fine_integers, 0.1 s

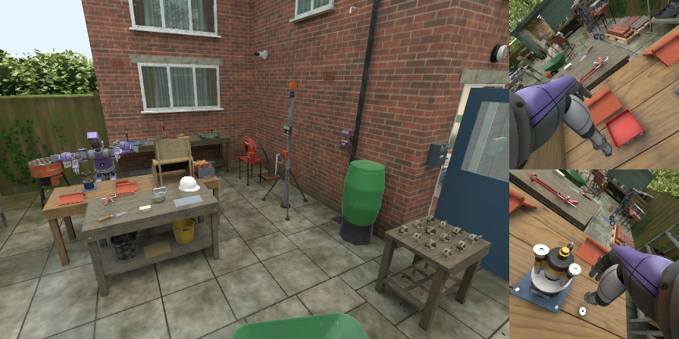R 489 -203 977, 0 0 -100, 100 1 0, 32, tips 15 23 124, 24 70 125, 6 70 125, -10 41 66. L 499 253 1097, 0 0 -100, -100 0 0, 72, tips 15 12 123, 15 -106 124, 6 -44 74, -10 -40 66. Base. Camera 4046 599 2097, -86 39 -34, 41 91 1
48947,-20326,97712,-22104,-22320,8,3229,1470,2296,12447,2414,7023,12524,600,7029,12505,-980,4060,6572,49851,25309,109736,22218,-22210,-8,7191,1516,1230,12299,1544,-10555,12377,611,-4368,7400,-978,-4042,6596,0,0,0

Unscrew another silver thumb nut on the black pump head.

49160,-16936,101208,-22282,-22141,18,3269,1425,2266,12446,2414,7060,12521,642,6999,12504,-981,4053,6514,49852,25289,109745,22212,-22213,-1,7188,1510,1201,12308,1565,-10569,12420,613,-4367,7390,-977,-4042,6586,-2,3,0
